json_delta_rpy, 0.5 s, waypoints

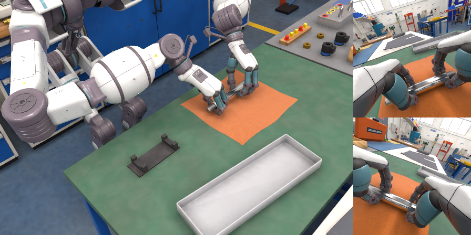R 738 21 23, 7 25 -97, 99 -9 5, 23, tips 23 35 153, 30 81 154, 6 76 154. L 751 137 24, 2 -27 -96, -99 9 -5, 24, tips 21 -34 153, 30 -79 154, 6 -77 154. Camera 1264 -672 744, -54 52 -66, 74 67 -7

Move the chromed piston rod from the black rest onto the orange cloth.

{"right": {"position": {"x": -0.6, "y": -0.9, "z": 2.5}, "rotation": {"roll": 0.0, "pitch": 0.1, "yaw": 0.2}, "grip": 0.07, "thumb": {"thumb_x": 0.5, "thumb_y": 13.8, "thumb_z": -3.3}, "index": {"index_x": -0.5, "index_y": -9.3, "index_z": -2.4}, "middle": {"middle_x": 0.2, "middle_y": -4.4, "middle_z": -1.6}}, "left": {"position": {"x": -0.4, "y": 0.6, "z": 2.5}, "rotation": {"roll": 0.0, "pitch": 0.2, "yaw": 0.0}, "grip": 0.08, "thumb": {"thumb_x": 2.9, "thumb_y": -23.9, "thumb_z": -7.4}, "index": {"index_x": 0.0, "index_y": 14.4, "index_z": -4.7}, "middle": {"middle_x": 0.6, "middle_y": 7.9, "middle_z": -3.0}}}
